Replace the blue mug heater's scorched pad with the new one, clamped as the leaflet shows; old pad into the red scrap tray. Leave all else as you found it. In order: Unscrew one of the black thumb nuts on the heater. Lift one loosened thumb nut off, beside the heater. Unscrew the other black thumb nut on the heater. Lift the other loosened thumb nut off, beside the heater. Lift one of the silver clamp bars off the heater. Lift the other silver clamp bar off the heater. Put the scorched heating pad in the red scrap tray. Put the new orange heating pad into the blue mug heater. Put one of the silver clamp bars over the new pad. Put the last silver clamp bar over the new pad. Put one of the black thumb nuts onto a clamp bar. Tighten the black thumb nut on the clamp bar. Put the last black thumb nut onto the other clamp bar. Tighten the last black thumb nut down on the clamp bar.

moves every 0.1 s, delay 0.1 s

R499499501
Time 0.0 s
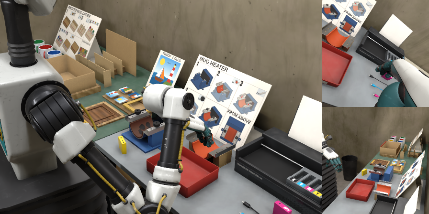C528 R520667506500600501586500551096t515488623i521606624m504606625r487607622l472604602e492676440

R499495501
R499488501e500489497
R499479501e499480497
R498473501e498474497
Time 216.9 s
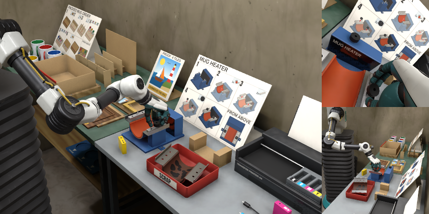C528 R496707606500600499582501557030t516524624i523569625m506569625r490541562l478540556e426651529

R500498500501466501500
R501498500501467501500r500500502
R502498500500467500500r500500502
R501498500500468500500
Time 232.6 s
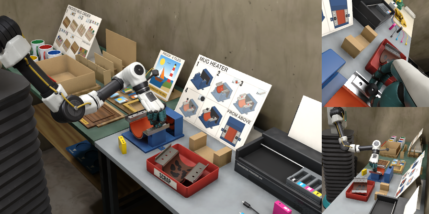C528 R496707606500600500570500429016t509532623i524564625m505562623r490543556l478542551e417671571

Rt516517494i497490496
Rt514515495i497491497m500495498
Rt506506499i499496499m500498499
Rt500499500i501500500m500501500
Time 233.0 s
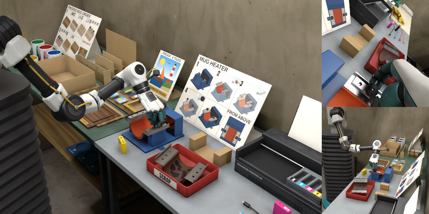C528 R496707606500600500569500428016t509532623i524565625m505562624r490543556l478542551e417671572

Rt500497500i500502500m500503500
Ri500502500
hold
hold
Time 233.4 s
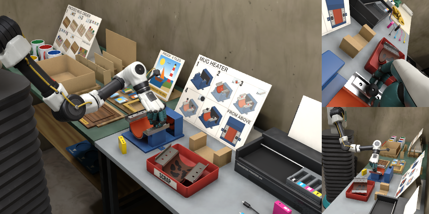C528 R496707606500600500569500427022t508529623i525567625m505565624r490543556l478542551e417670572

hold
R500498500500477500500t501496500i500503500m500503500
R500498500500454500500t504491501i500507500m501509501r500500503l500499501
R499497499500441500500t507489501i499507500m501510501r500499504l500498505
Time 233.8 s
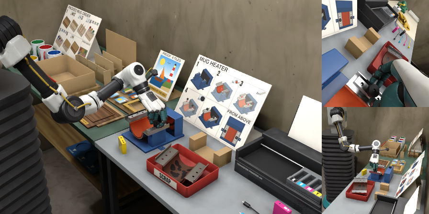C528 R496707607500600500581500442026t509527623i525568625m505567624r490543556l478542551e417671570

R498496499500439499500t505494501m501506501r500498507l500499504
R498496500500440499500r500499504l501499506
R498495501501444500500r500500503
R499482503501458501500r500500502l501499504
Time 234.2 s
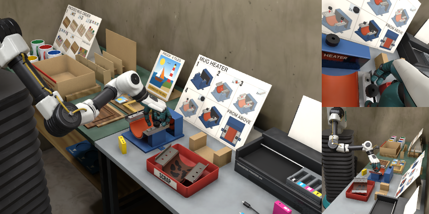C528 R496707606500600499598500521041t515519624i524574625m506575625r490541562l478540556e419664542

R500471508501476500500l500500502
R504472524501484500500r500500502
R507483541500485500500r500499501l500500501
R509492552500484500500r500499501
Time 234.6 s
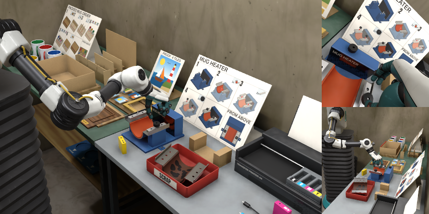C528 R498698612500600500584500554041t515519624i524574625m506575625r490541565l479539559e429650531

R510497555500485500500r500499501
R510499553500486500500
R508500549500487500500
R505503535500489499500
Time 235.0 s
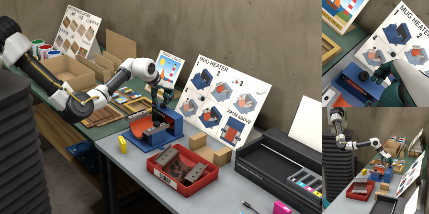C528 R502697633499600500571501570041t515519624i524574625m506575625r490540566l479539560e427662559

R502506522500492499500
R500505509500495499500
hold
hold
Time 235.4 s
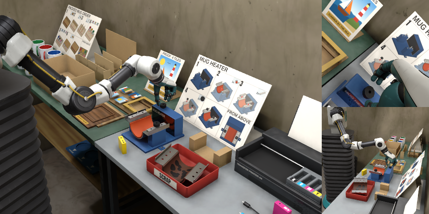C528 R503700642500600499563501577041t515519624i524574625m506575625r490540566l479539560e427663572

hold
R499503499
R498507499
R498510499
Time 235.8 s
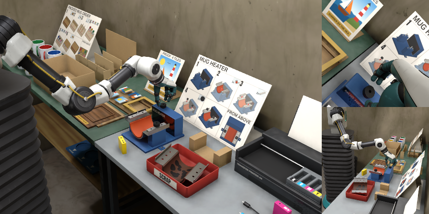C528 R503701641500600500563500577041t515519624i524574625m506575625r490540566l479539560e427663572

R498509500
R498505500
hold
hold
